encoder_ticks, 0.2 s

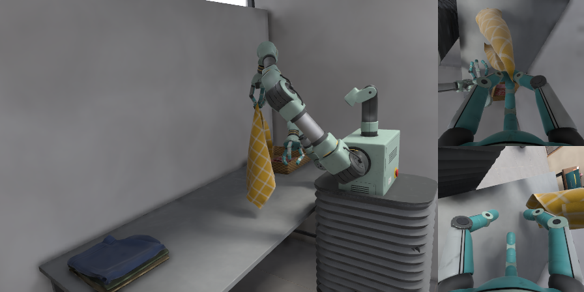R joints 57 21 -22 108 -125 135 167, 409 -50 1004, -26 73 -63, 78 54 31, 50, tips 0 -33 147, 28 17 147, -28 16 147. L joints 145 22 -96 66 -110 137 46, 470 138 1318, 31 -8 -95, 65 75 15, 0, tips 0 7 148, 4 -8 147, -5 -5 147. Torso joints 268. Base. Camera -322 1380 1492, 63 -74 -24, -77 -63 -8
2701,2292,1798,3282,626,3588,3944,50,0,-33,147,28,17,147,-28,16,147,3697,2301,957,2799,800,3604,2567,0,0,7,148,4,-8,147,-5,-5,147,268,0,0,2048

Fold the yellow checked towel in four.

2674,2283,1817,3243,628,3579,3963,50,0,-33,147,29,17,147,-29,17,147,3710,2297,936,2798,817,3621,2472,54,0,-29,119,-33,19,104,33,19,104,268,0,0,2048
